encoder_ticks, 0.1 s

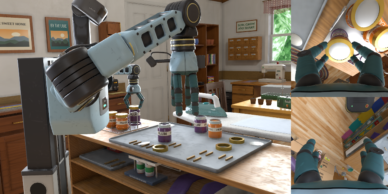R joints 129 76 -98 114 -68 113 132, 368 -329 316, 0 0 -100, 0 100 0, 112, tips 19 -66 131, 19 66 131, -19 66 131, -19 -66 131. L joints 78 114 -84 70 96 -87 -52, 185 731 136, -1 0 -100, -99 14 1, 54, tips 19 36 130, 19 -35 131, -19 -36 131, -19 36 131. Torso joints 701. Base. Camera 284 -1063 445, -2 99 -14, 100 1 -4
3520,2914,933,3346,1275,3337,3549,112,19,-66,131,19,66,131,-19,66,131,-19,-66,131,2936,3347,1094,2845,3138,1056,1456,54,19,36,130,19,-35,131,-19,-36,131,-19,36,131,701,0,0,2048

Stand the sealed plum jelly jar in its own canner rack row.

3520,2915,933,3346,1274,3337,3549,112,19,-66,131,19,66,131,-19,66,131,-19,-66,131,2939,3346,1056,2849,3150,1091,1457,40,18,8,123,19,7,115,-19,7,115,-19,-7,115,701,0,0,2048
